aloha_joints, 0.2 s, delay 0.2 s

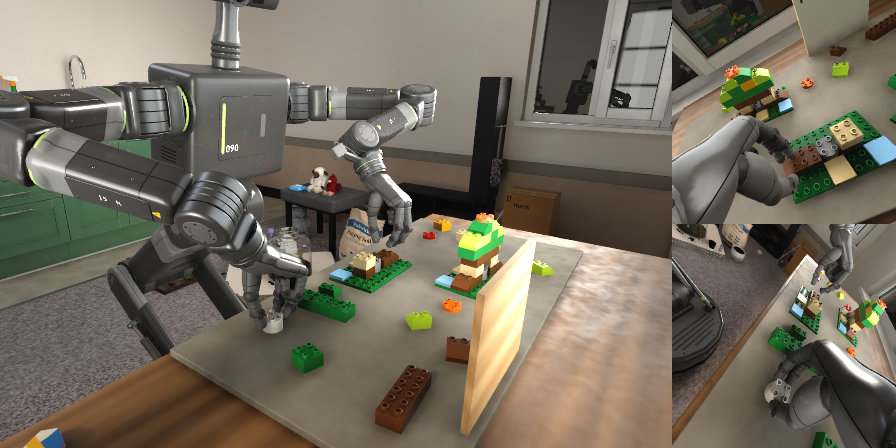R joints 100 66 -108 98 125 -57 -73, 447 -272 775, 0 0 -100, 1 100 0, 23, tips 15 26 124, 25 64 125, 5 65 125, -10 43 56, -22 42 51. L joints 100 37 -105 128 41 -74 107, 448 61 803, 1 -19 -98, -100 -4 0, 21, tips 16 -28 124, 24 -63 126, 6 -64 125, -10 -41 66, -21 -39 60. Torso joints 188. Base. Camera 880 -691 1117, -57 76 -31, 80 60 1
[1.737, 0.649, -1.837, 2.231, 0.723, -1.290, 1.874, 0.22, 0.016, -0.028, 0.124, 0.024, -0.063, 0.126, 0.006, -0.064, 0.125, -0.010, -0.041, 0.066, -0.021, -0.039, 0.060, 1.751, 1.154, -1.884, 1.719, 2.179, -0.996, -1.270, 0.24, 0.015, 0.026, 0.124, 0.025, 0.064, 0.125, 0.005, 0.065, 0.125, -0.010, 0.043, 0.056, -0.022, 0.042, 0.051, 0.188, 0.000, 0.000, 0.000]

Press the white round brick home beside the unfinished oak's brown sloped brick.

[1.778, 0.514, -1.863, 2.186, 0.808, -1.460, 1.834, 0.11, 0.015, -0.036, 0.123, 0.024, -0.058, 0.125, 0.006, -0.059, 0.124, -0.010, -0.041, 0.064, -0.021, -0.040, 0.058, 1.751, 1.153, -1.884, 1.720, 2.178, -0.995, -1.268, 0.09, 0.019, 0.058, 0.112, 0.022, 0.048, 0.119, 0.005, 0.050, 0.118, -0.010, 0.043, 0.056, -0.021, 0.041, 0.052, 0.189, 0.000, 0.000, 0.000]
